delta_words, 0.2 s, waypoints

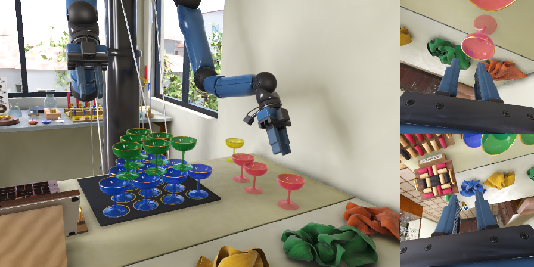R -261 98 771, 24 84 -49, 90 -1 43, 28. L 250 256 887, 19 81 -56, 81 20 55, 28. Base. Camera 1070, 1 24 97, 100 -4 0

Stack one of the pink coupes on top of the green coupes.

R down 1 near 1 tipaway 0 L right 48 down 22 near 2 ccw 5 B500500500
